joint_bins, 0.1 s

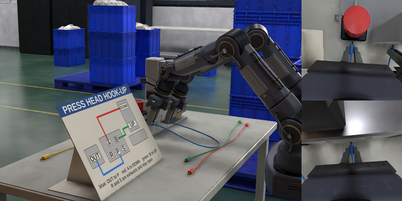R joints -41 53 -41 81 7 39 15, 615 -95 64, 36 -4 -93, -11 -99 0, 14. L joints -21 47 -5 74 -26 47 24, 631 65 95, 36 -4 -93, -11 -99 0, 14. Torso joints 426. Camera -14 1720 569, 36 -91 -21, -93 -37 1

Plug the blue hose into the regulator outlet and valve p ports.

131 130 129 123 128 130 127 1 129 131 129 122 129 131 126 0 128
